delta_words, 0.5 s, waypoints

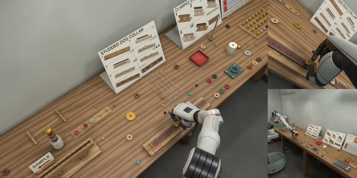R 248 1308 601, -3 100 4, -66 -5 75, 6, tips 24 45 155, 25 83 157, 9 63 95, -15 59 85, -31 57 77. Base. Camera 1361, 0 85 53, 100 0 0

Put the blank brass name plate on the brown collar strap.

R left 2 close 6t500504499i501494497m500500500r500500500l501500500 B500500500
